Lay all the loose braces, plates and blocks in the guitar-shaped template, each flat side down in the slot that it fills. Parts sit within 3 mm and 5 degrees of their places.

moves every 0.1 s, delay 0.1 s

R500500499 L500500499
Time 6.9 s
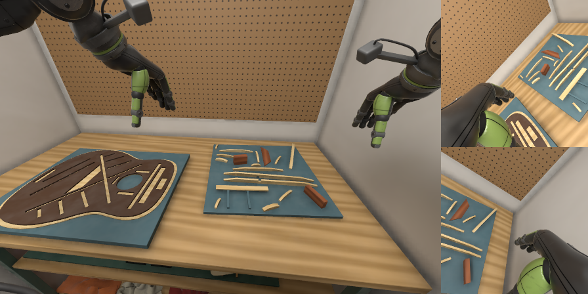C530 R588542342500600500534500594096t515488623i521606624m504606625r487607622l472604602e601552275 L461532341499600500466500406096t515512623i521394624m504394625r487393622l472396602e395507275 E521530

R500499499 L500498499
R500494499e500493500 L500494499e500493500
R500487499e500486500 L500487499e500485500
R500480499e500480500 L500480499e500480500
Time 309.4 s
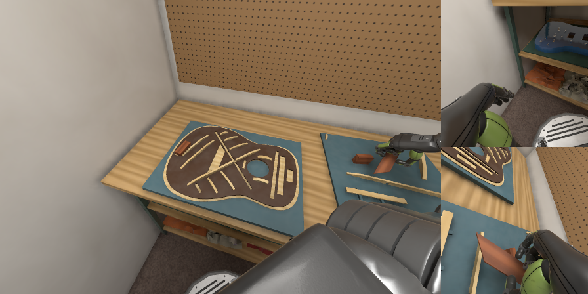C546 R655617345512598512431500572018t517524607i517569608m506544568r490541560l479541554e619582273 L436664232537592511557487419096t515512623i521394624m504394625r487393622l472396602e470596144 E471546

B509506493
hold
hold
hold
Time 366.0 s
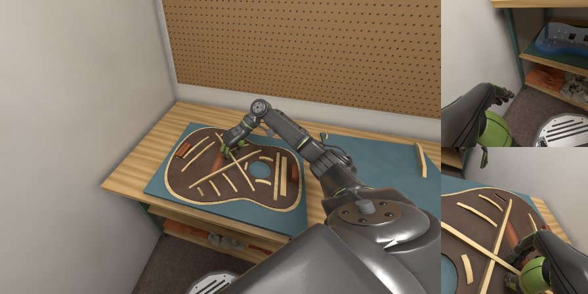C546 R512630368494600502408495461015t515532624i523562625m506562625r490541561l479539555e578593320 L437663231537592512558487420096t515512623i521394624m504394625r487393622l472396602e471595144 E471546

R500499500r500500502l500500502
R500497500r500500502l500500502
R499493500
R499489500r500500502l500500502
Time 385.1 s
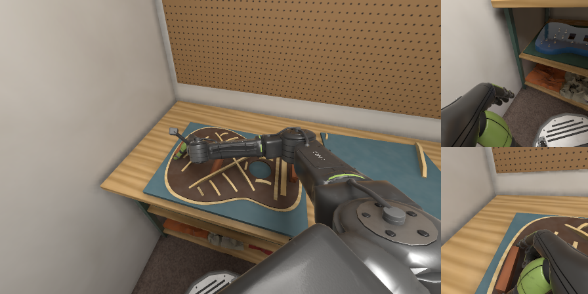C546 R455628378436575520528498596063t515493624i515600625m506543573r490540562l478539556e554582336 L437662233537592512559487420096t515512623i521394624m504394625r487393622l472396602e472595146 E471546

R500499500r500500502l500500502
R500496500r500500502
R500492500r500500502l501500502
R500487500
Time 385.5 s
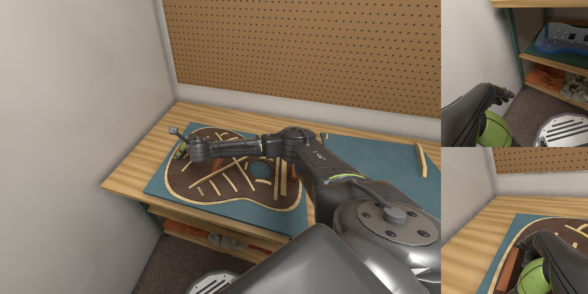C546 R455626378436575520528498596063t515493624i515600625m506543574r490540565l478539559e554582336 L438662233537592512559487420096t515512623i521394624m504394625r487393622l472396602e472595146 E471546

R500482500e501489504
R500479500e501486505
R500477500
R500480500
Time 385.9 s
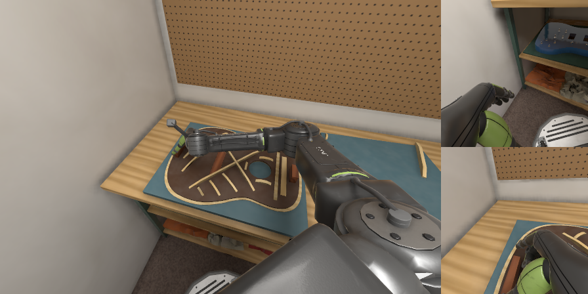C546 R455619378436574520528498596063t515493624i515600625m506543574r490540566l479539559e555578337 L437662233537592512559487420096t515512623i521394624m504394625r487393622l472396602e472595146 E471546

R500485500
R500492500
R500497500
hold
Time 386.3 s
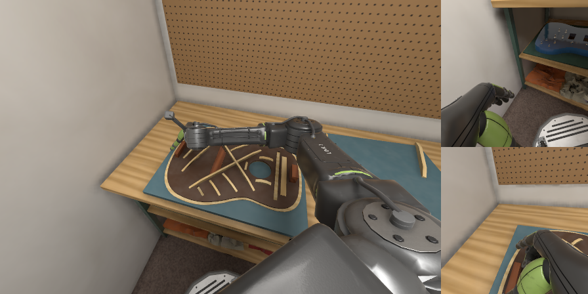C546 R455613378436575520528498596063t515493624i515600625m506543574r490540566l479539559e555575338 L437662233537592512559487420096t515512623i521394624m504394625r487393622l472396602e472595146 E471546

hold
B498499501
B494495503
B487489505
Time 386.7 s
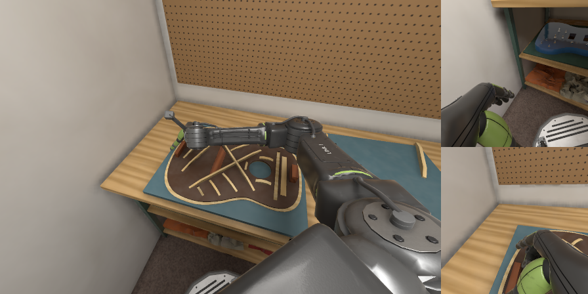C546 R456613378436575520528498596063t515493624i515600625m506543574r490540566l479539559e556575338 L438662233537592512559487420096t515512623i521394624m504394625r487393622l472396602e473595146 E471546

B480484508
B473479511
B467474513
B462469516
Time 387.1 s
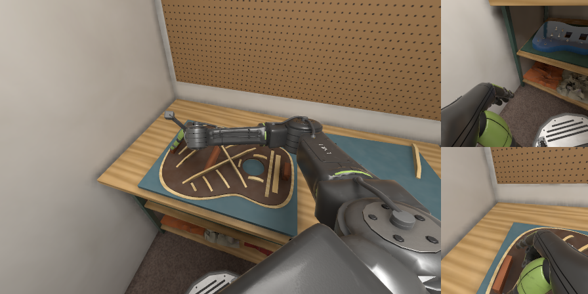C546 R455617372437575520528498596063t515493624i515600625m506543574r490540566l479539559e553579332 L436666227537592512558487420096t515512623i521394624m504394625r487393622l472396602e468598141 E471546

B458466518
B454463519
B450460521
B448457522
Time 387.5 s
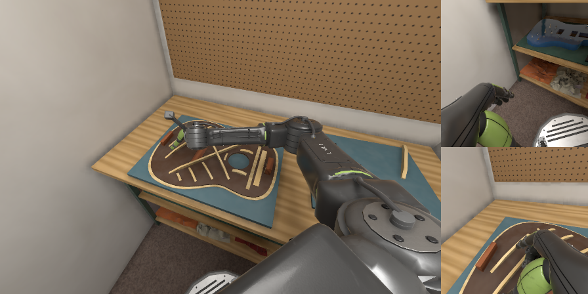C546 R459613378436575520528498596063t515493624i515600625m506543574r490540566l479539559e557575339 L442662233537592512559487420096t515512623i521394624m504394625r487393622l472396602e472595148 E471546

B446456522
B446456522
B447456523
B448457523
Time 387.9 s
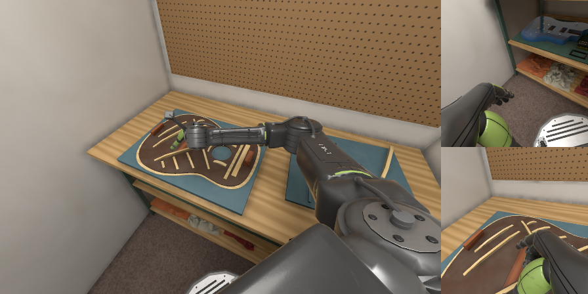C546 R458616376437574521529498596063t515493624i515600625m506543574r490540566l479539559e555579336 L439666231537592512558487420096t515512623i521394624m504394625r487393622l472396602e468598146 E471546

B449458521
B451461520
B455464519
B460468517
